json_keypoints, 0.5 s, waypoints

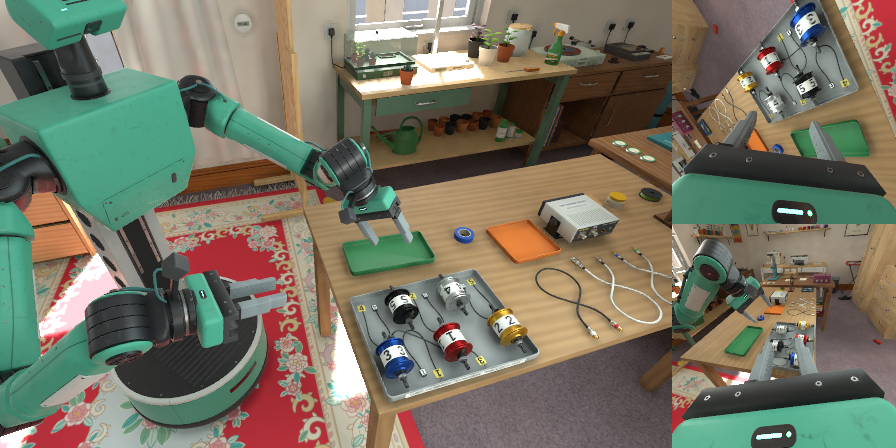R 672 -135 354, 45 85 -26, 89 -44 12, 32. L 731 174 261, 48 18 -86, -87 -3 -49, 78. Camera 960 -395 806, -42 64 -64, 84 54 -1
{"right": {"points": [617.5, -237.2, 385.3, 648.7, -123.5, 351.2, 694.7, -146.0, 357.4]}, "left": {"points": [674.2, 152.7, 364.4, 688.6, 172.2, 237.1, 774.0, 175.4, 284.9]}}

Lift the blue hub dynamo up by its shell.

{"right": {"points": [631.6, -217.9, 380.1, 663.2, -106.6, 339.0, 709.2, -128.5, 347.4]}, "left": {"points": [746.6, 131.7, 301.9, 733.3, 100.4, 176.9, 816.3, 149.5, 194.1]}}
